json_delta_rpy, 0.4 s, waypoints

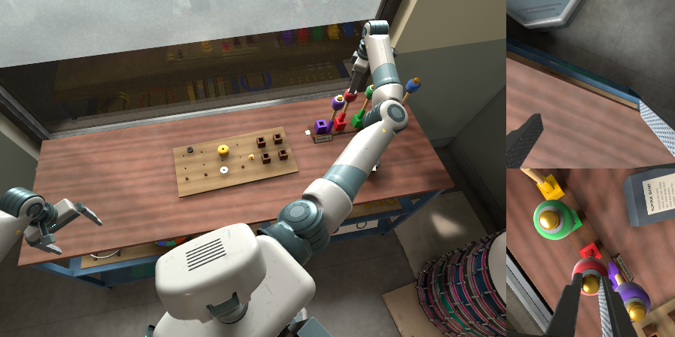R 373 -903 272, 0 0 -100, -32 95 0, 22. L 570 234 253, 0 0 -100, 0 100 0, 128. Base. Camera -17 -4 1176, 37 -32 -87, -67 -74 -1

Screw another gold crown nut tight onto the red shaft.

{"right": {"position": {"x": 0.3, "y": 0.0, "z": -1.5}, "rotation": {"roll": 0.0, "pitch": 0.1, "yaw": -46.4}, "grip": 0.00}, "left": {"position": {"x": 0.0, "y": -0.1, "z": 0.0}}}
